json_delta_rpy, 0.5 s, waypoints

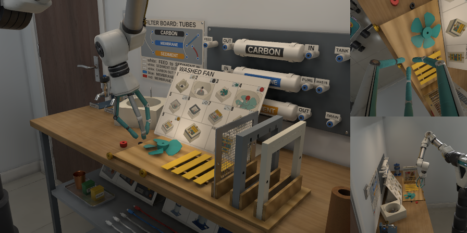R 266 -441 116, 15 -22 -96, 26 -93 25, 25, tips 0 -19 199, 17 10 200, -17 10 200. Base. Camera -600 -951 513, 86 39 -32, 41 -91 -1

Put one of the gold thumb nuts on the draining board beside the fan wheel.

{"arm": {"position": {"x": -43.8, "y": -27.5, "z": -22.4}, "rotation": {"roll": -1.2, "pitch": 4.1, "yaw": 48.7}, "thumb": {"thumb_x": 0.0, "thumb_y": -0.2, "thumb_z": 0.1}, "index": {"index_x": -0.2, "index_y": 0.1, "index_z": -0.1}, "middle": {"middle_x": 0.2, "middle_y": 0.1, "middle_z": -0.1}}, "base": {"forward": 0.0, "left": -0.1, "turn_left": 0.0}}
